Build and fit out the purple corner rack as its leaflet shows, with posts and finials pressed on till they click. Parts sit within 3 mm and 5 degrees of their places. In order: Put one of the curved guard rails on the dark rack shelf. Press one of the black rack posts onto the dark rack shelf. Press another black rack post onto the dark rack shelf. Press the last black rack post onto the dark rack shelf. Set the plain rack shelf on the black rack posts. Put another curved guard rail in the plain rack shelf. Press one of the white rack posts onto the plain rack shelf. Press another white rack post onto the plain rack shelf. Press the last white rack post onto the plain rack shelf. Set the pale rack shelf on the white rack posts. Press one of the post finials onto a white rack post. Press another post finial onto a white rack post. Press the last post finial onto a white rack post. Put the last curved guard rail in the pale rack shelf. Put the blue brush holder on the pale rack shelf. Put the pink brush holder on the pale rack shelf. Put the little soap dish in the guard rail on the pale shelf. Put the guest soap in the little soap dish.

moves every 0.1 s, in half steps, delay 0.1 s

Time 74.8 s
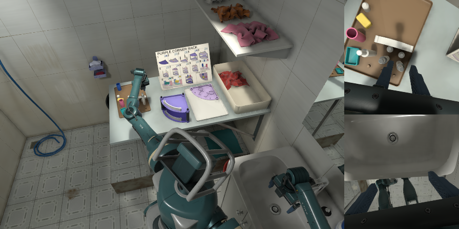C548 R605751344500600500536500407110e611714271 L431762546484594531590501544035e433726456

L502538499501500502500
L500550500
L500554500
L498550501
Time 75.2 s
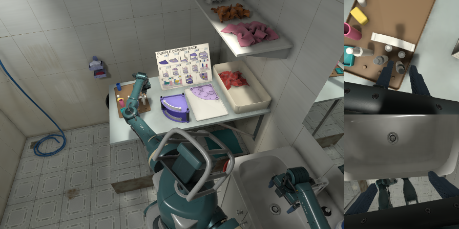C548 R605751344500600500536500407110e610714271 L431773546483593531590502544035e431726454

L498540501
L500526500
L500514500500498500465
hold
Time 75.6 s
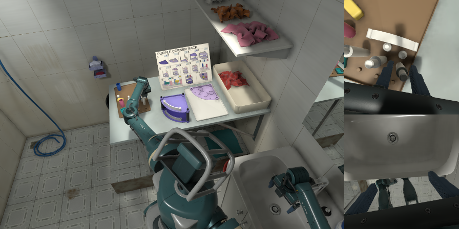C548 R605751344500600500536500407110e611714271 L431779546483594531590502544029e431727454

L500500500500500500500
hold
L500496500
L500476500
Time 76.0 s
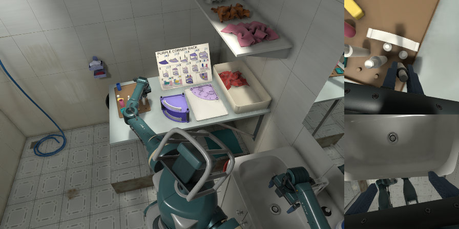C548 R605751344500600500536500407110e611714271 L431779546483594531590502544020e431727454

L504450499
L526428495
L554418492499502498500
L581416488
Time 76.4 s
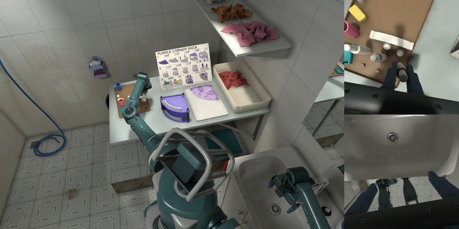C548 R605751344501600500536500407110e611714271 L436765545484594531590501544020e432726455

L598418485
L607422483
L611426482
L619440482
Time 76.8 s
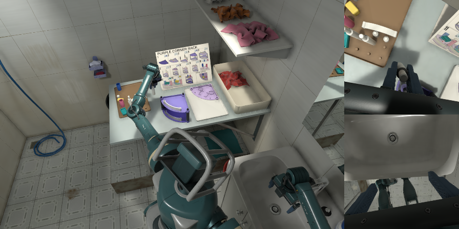C548 R605751344501600500536500407110e611714271 L458748541484594531590501544020e441726461

L623462481
Re500502500 L629486479497500500500e563496528
L630500481
L626506482
